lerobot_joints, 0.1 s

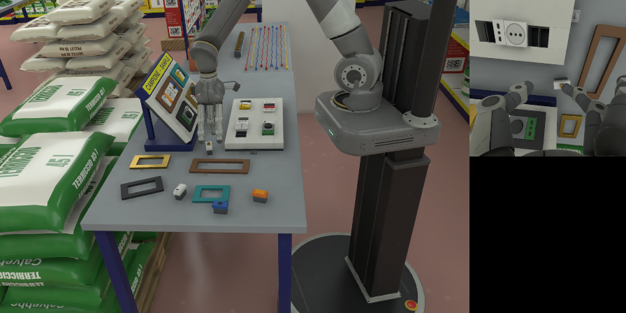R joints 35 25 11 117 -23 44 -105, 480 -216 97, -1 -5 -100, 22 98 -5, 55, tips 0 -40 175, 30 124 157, 0 38 178, -30 125 157. Torso joints 821. Base. Camera 567 1040 773, -10 -83 -55, -98 16 -7
{"j1.pos": 34.8, "j2.pos": 25.4, "j3.pos": 10.7, "j4.pos": 117.4, "j5.pos": -23.3, "j6.pos": 44.0, "j7.pos": -104.7, "grip.pos": 36, "thumb_x.pos": 0.0, "thumb_y.pos": -40.0, "thumb_z.pos": 175.3, "index_x.pos": 30.3, "index_y.pos": 124.2, "index_z.pos": 157.2, "middle_x.pos": 0.0, "middle_y.pos": 37.8, "middle_z.pos": 177.8, "ring_x.pos": -30.3, "ring_y.pos": 124.6, "ring_z.pos": 156.9, "t1.pos": 821.3, "forward.pos": 0.0, "left.pos": 0.0, "turn_left.pos": 0.0}

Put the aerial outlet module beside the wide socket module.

{"j1.pos": 33.3, "j2.pos": 28.0, "j3.pos": 13.3, "j4.pos": 115.7, "j5.pos": -24.8, "j6.pos": 43.4, "j7.pos": -109.0, "grip.pos": 36, "thumb_x.pos": 0.0, "thumb_y.pos": -39.9, "thumb_z.pos": 175.4, "index_x.pos": 30.3, "index_y.pos": 123.8, "index_z.pos": 157.6, "middle_x.pos": 0.0, "middle_y.pos": 37.9, "middle_z.pos": 177.7, "ring_x.pos": -30.3, "ring_y.pos": 124.2, "ring_z.pos": 157.2, "t1.pos": 821.3, "forward.pos": 0.0, "left.pos": 0.0, "turn_left.pos": 0.0}
